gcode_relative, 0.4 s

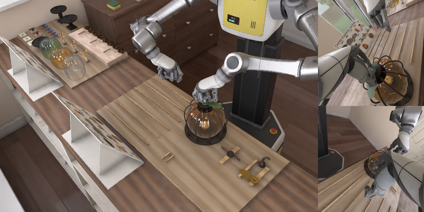R 523 -142 977, -3 -1 -100, -21 98 0, 39, tips 13 13 129, 16 89 130, 7 47 80, -11 44 71. L 557 74 970, 7 0 -100, -62 79 -5, 12, tips 16 -31 123, 18 -71 124, 7 -48 67, -11 -47 60. Base. Camera 1386 620 1903, -51 -51 -69, -63 77 -10

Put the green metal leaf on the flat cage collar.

T1 G91 G1 X0.0 Y0.0 Z0.0 A0.0 B0.0 C0.0 S39.3
T2 G91 G1 X-0.3 Y0.0 Z-0.4 A0.0 B0.0 C0.0 S13.3
T2 M100 (thumb) 0.5 7.2 1.8
T2 M100 (index) -0.9 -6.3 1.8
